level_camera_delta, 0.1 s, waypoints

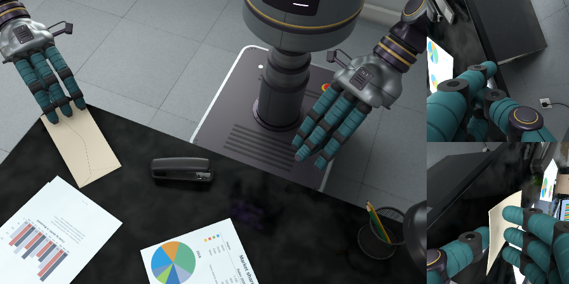R -374 848 660, 49 56 -67, 32 -83 -45, 14, tips 0 -21 232, 37 19 235, 0 22 235, -37 20 235. L 243 830 536, -53 74 -41, 59 67 45, 0, tips 0 -27 228, 37 -14 248, 0 -50 253, -37 -15 249. Camera 900, 0 84 55, 100 0 0

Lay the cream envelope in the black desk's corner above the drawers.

R500499501500500500539t500479500i500520499m500521499r500523500 L500500500500499500500t500470475i500501500m500523498r500501499
